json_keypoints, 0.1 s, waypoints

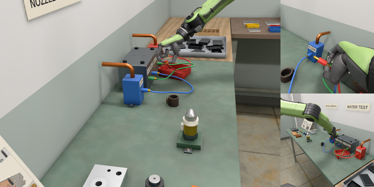R 465 -526 981, 30 28 -91, 93 -30 22, 0, tips 18 35 106, 19 54 108, 6 45 63, -10 43 56. Base. Camera 922 508 1417, -28 -85 -45, -94 34 -5
{"arm": {"points": [428.5, -559.9, 1090.8, 455.4, -523.2, 979.3, 474.0, -529.1, 983.6], "thumb": [18.4, 35.4, 106.1], "index": [19.1, 54.1, 107.8], "middle": [6.3, 44.8, 62.8], "ring": [-10.1, 43.2, 56.1]}, "base": [0.0, 0.0, 0.000]}

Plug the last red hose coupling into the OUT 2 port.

{"arm": {"points": [429.9, -561.1, 1090.4, 464.3, -529.6, 979.4, 482.2, -538.9, 984.3], "thumb": [19.2, 47.4, 99.7], "index": [21.0, 42.8, 101.1], "ring": [-10.1, 41.9, 56.3]}, "base": [-0.3, 0.0, 0.001]}
